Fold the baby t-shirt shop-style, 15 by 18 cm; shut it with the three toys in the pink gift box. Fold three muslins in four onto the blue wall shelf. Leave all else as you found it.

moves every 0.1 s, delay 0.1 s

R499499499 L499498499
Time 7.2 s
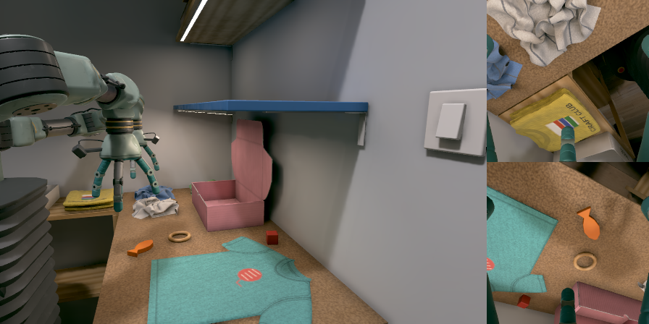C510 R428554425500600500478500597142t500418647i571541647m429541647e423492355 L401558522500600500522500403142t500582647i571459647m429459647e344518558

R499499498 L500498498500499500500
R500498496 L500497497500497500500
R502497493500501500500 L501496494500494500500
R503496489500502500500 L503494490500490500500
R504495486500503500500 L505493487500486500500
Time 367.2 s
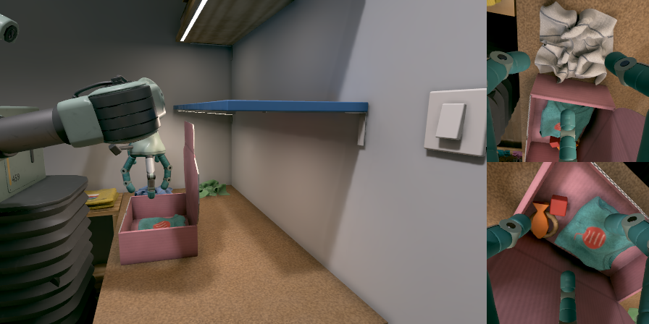C510 R437555444500600501461499592079t500452647i541524647m459524646e450503375 L408551534500600500553500585081t500548647i542475647m459476646e350505571

B479468500
B475462500
R497498494 B476464500
B481472500
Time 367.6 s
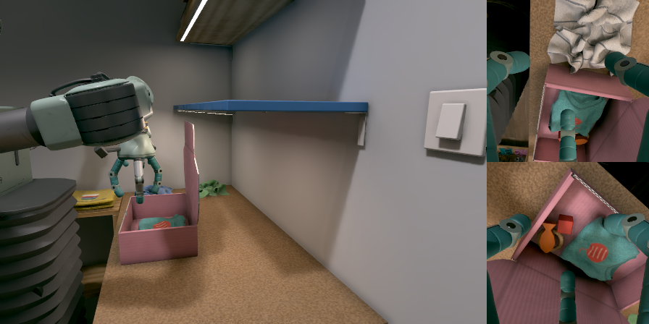C510 R432554431500600500461499592079t500452647i541524647m459524646e445504361 L403551520500600500553500585081t500548647i542475647m459476646e345505558

B491486500
R502501508
hold
L500500503499500500500
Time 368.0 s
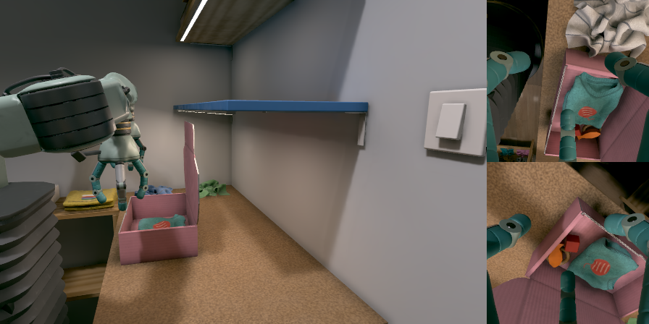C510 R429554422500600501461499592079t500452647i541524647m459524646e442504354 L400551511500600501553499585081t500548647i542475647m459476646e342505549

hold
hold
hold
hold
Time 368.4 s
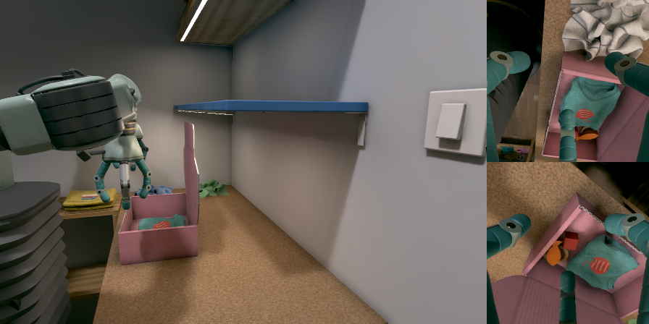C510 R429555423500600501461499592079t500452647i541524647m459524646e442504354 L400551512500600500553500585081t500548647i542475647m459476646e342505550

hold
hold
hold
hold
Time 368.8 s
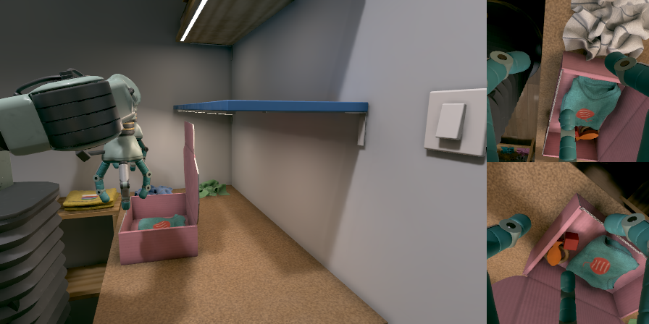C510 R429555423500600500461499592079t500452647i541524647m459524646e442504354 L400551513500600500553500585081t500548647i542475647m459476646e342505550

R499498497501498499500 L499498499500501499500i499501500
R500498496501495499500t500501500i499500500m501499500 L499498501500502498500
R501496493501491497500 L498497503500504497500t500496500i495503500m505503500
R501495491502487496500 L498495505501507496500t500497500i498501500m502501500
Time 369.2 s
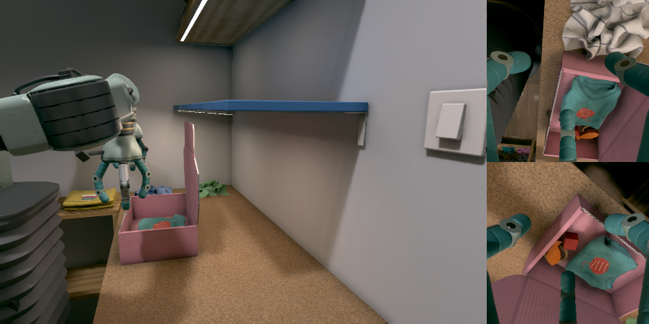C510 R429554423500600501459499591079t500452647i541524647m459524646e442503353 L400551513501600499554500584080t500548647i542476647m459476646e341505550

R502494488502484495500t500504500i495497500m505497500 L498495506501509495500t500495499i494503499m506504499
R502493487502482494500t500503500i497498500m502499500 L498495506501509494500t500499500i499500500m500501500
R503493487502481494500t500505499i494496499m506497499 L498495507500509494500
R503493488502481494500t500502500i499499500m501500500 L499495508501510494500t500499500i500500499m499500500
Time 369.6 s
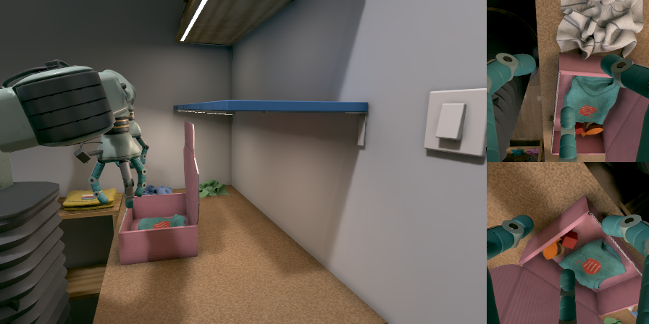C510 R431553419506600504442500581072t500455647i538522647m462522646e441501348 L400550515507600500562496578070t500544646i537478646m463479646e337507551

R504494488502481494500 L500495508501510494500t500499499m500500499
R505494489501482493500i499500500m500500501 L501495507502509494500t500498499i499501500m501500500
R505495489501483493500t500501500i499500500 L501495507502509494500t500496500i495503500m506503499
R505494490500483494500 L501495507502508494500t500498497i498501497m502501497
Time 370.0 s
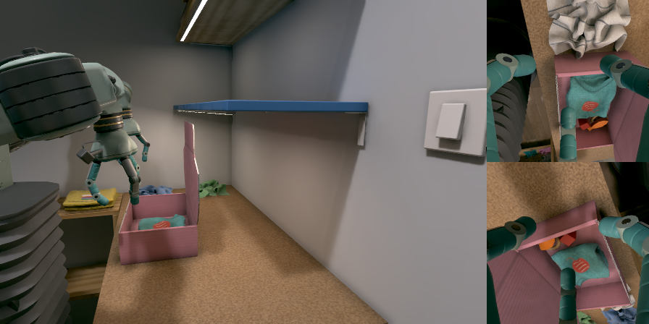C510 R433551415513599509423504564069t500457647i537521647m464521646e440498342 L400548519515599499571489569070t500543646i537478646m462479646e332508551

R505494490500484494500t500504499i495497499m505497499 L502496507501508494500t500497500i495503499m505503499
R505495491500484494500t500502500i499499500m501499500 L503496506502508494500t500499497i500500497m500500497
R506496491500485493500t500504500i496497500m505497499 L504496506502508495500t500497499i497502499m504502499
R507495492500485493500t500501500i500500501m500500501 L504496506502508495500t500500497i501500497m500500497
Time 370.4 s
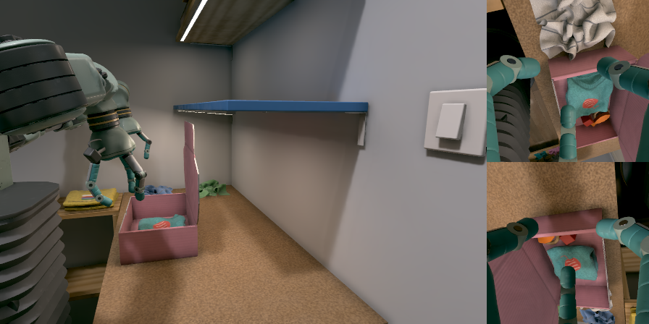C510 R435549412519597512412511546062t500460646i534519646m466519646e438496336 L402547522523597499577482561061t500540644i533481644m467481644e328510552

R507495492499486494500t500503499i496498499m504497499 L504496506502507495500t500499500i498501499m502501499
R507495493499487494500t500501500i499500500m501500500 L504497506502506495500t500495499i493504498m507504498
R507496493499487494500i500500501m499500500 L505497506502506496500t500499497i501499499m499499499
R507496494499488494500t500499501i501500501m500500501 L506497505502506496500t500497498i497502499m503501499
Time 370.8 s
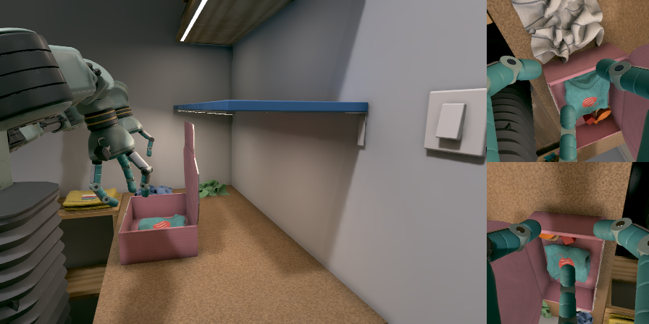C510 R438547409525596516406520526057t500462646i531518646m469518646e436495330 L404546525530595499582475552053t500536642i529483641m471483641e325512552

R508497494499488495500t500503500i495497499m504497499 L506496505502506496500t500502498i503498497m497498497
R508496495499489495500t500502500i499499500m501499500 L507496505502506496500t500500499i501499500m499499500
R508496495499490495500t500504499i495497499m504498499 L507497505502505496500t500495498i494503498m506503498
R508496496499490495500t500500501i500500501m500501500 L508497505502505496500t500499497i500500496m500500496
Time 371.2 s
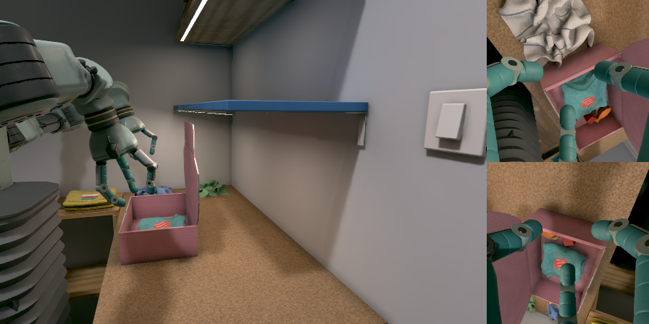C510 R441547408528594518404526512054t500464646i530517646m470517646e435494327 L407546527534594499584471545055t500536640i530482639m470482639e325512552

R508497496499491495500t500501500 L508497505502505496500t500498499i499501499m501501499
R509498497499491495500t500499500i500501500m499500500 L508497504502505497500t500496498i495503497m505503497
R509498497498492495500t500502500m500500501 L508498504502504497500t500500498i501500498m499500498
R510497497499493496500t500500501i499499499m499500500 L509498504502504497500t500500499i499501499m501501499
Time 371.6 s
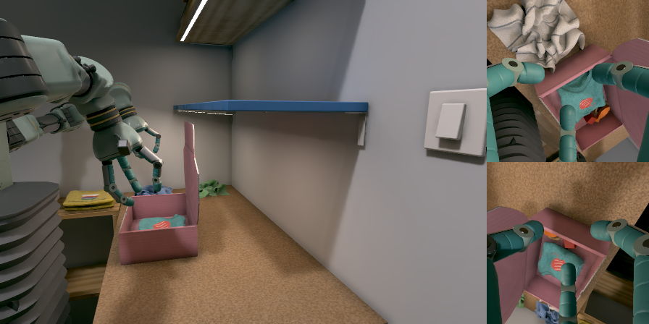C510 R445546407532593520405532500053t500465646i529517647m471517646e434494325 L410545529538593499585466539048t500533638i528484638m472484637e325513552

R510497497499493496500t500504499i495496498m504498499 L509498504502503497500t500496498i494504496m506504496
R510497498499494497500t500503500i499499500m502499500 L509497504502503498500t500500498i501500497m499499497
R509498498499494497500t500505499i496498499m505497499 L510497503501503498500t500500498i501499499m499499499
R510498499499495497500t500501500i501501501m501499501 L510498503501502498500i503498499m496498499
